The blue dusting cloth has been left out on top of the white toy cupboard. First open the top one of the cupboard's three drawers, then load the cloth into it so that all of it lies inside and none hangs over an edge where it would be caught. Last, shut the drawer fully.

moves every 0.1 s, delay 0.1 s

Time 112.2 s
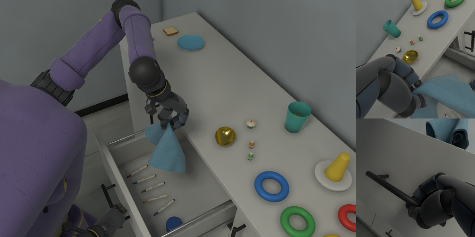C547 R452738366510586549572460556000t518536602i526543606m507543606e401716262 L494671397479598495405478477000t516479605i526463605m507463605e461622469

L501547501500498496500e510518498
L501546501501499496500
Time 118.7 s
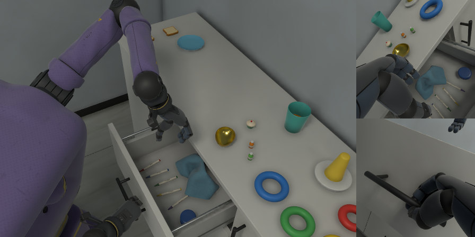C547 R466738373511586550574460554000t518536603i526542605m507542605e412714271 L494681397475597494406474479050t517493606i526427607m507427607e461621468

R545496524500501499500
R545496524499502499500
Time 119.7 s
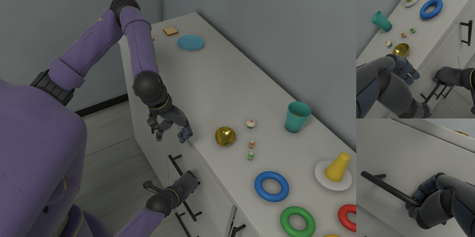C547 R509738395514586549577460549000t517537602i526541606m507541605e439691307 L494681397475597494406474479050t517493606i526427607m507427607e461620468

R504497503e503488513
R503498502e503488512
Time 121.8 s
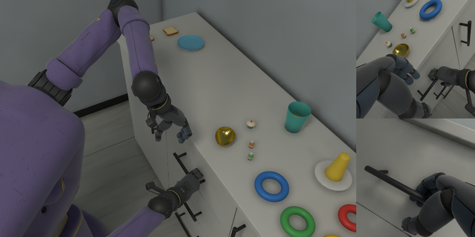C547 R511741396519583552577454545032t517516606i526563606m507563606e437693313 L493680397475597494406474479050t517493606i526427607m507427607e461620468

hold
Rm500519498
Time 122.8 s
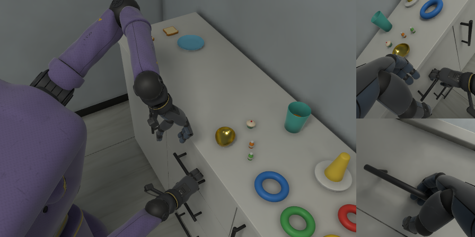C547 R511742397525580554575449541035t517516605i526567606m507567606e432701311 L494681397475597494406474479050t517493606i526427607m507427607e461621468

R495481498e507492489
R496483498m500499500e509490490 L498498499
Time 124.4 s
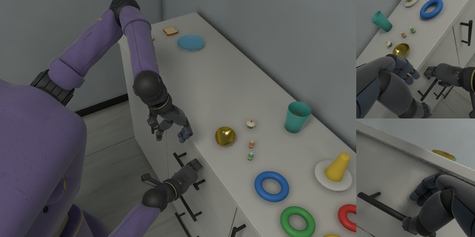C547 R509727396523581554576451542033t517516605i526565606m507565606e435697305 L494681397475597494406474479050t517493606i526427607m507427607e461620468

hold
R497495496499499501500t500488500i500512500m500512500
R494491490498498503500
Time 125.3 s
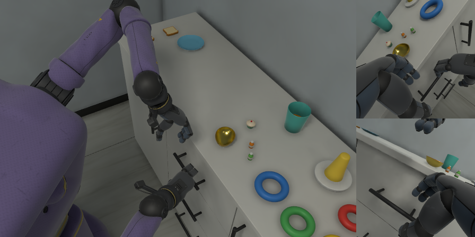C547 R502715381506588547575465557057t517504606i526576606m507576606e442681286 L494681397475597494406474479050t517493606i526427607m507427607e461620468

R487479475495493506500
R490484482496495504500
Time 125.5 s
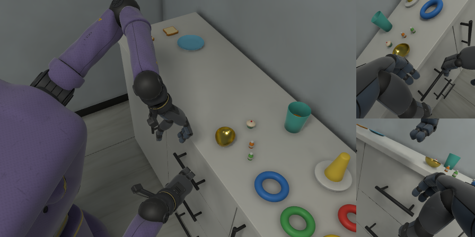C547 R498710373497591542573473563057t517504605i526576606m507576606e443671277 L494681397475597494406474479050t517493606i526427607m507427607e461620468

R493489490498496503500
R496494496
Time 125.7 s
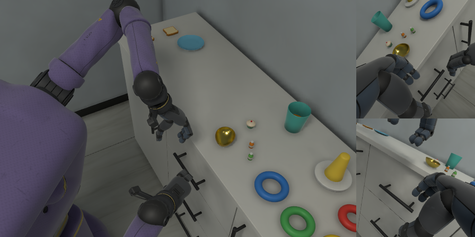C547 R497708371495591541572475565057t517504605i526576606m507576606e443669276 L494681397475597494406474479050t517493606i526427607m507427607e461620468

hold
hold
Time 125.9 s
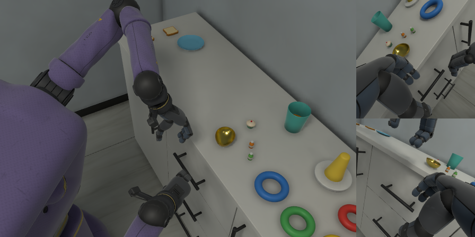C547 R497707371493591540571476566057t517504605i526576606m507576606e443669275 L494681397475597494406474479050t517493606i526427607m507427607e461621468

hold
hold
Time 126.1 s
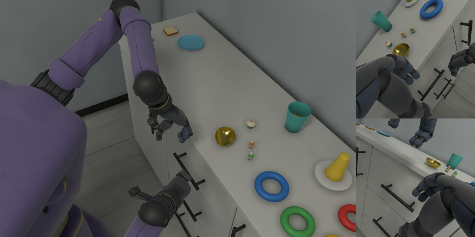C547 R497707371493591541571476566057t517504605i526576606m507576606e443669275 L494681397475597494406474479050t517493606i526427607m507427607e461621468

hold
hold
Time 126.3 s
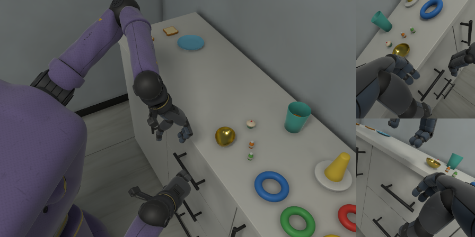C547 R497707371493591541571476566057t517504605i526576606m507576606e443669275 L494681397475597494406474479050t517493606i526427607m507427607e461620468

hold
hold
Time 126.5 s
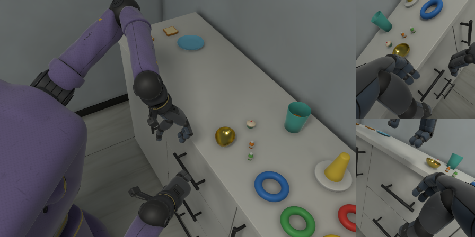C547 R497707371493591541571476566057t517504605i526576606m507576606e443669275 L494681397475597494406474479050t517493606i526427607m507427607e461620468

done
